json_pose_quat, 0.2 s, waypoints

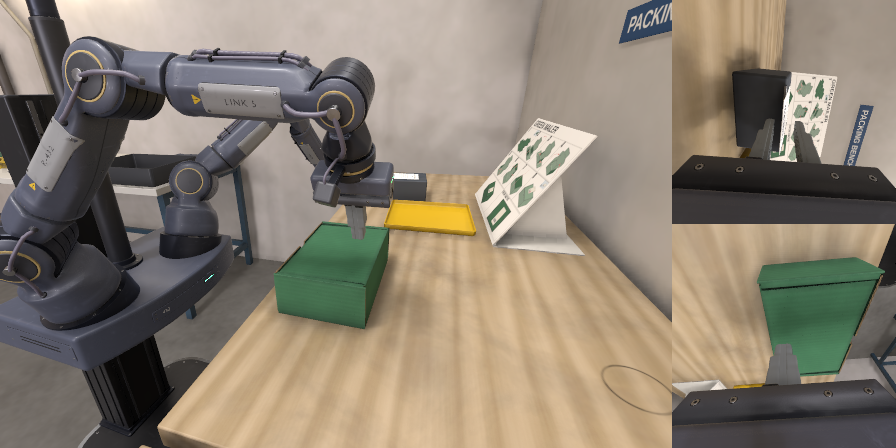R 597 -32 146, -1 37 -93, -100 -3 0, 0. L 527 615 78, 99 10 -10, 10 1 99, 25. Base. Camera 719 -500 359, -30 87 -38, 95 32 -2
{"right": {"position": [0.597, -0.032, 0.146], "rotation": [0.132, -0.705, 0.684, 0.135], "gripper": 0.000}, "left": {"position": [0.527, 0.615, 0.078], "rotation": [0.447, 0.498, 0.551, 0.498], "gripper": 0.025}, "base": [0.000, 0.000, 0.000]}

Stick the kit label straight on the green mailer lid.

{"right": {"position": [0.596, -0.032, 0.146], "gripper": 0.001}, "left": {"position": [0.529, 0.615, 0.078], "rotation": [0.447, 0.498, 0.552, 0.498]}}
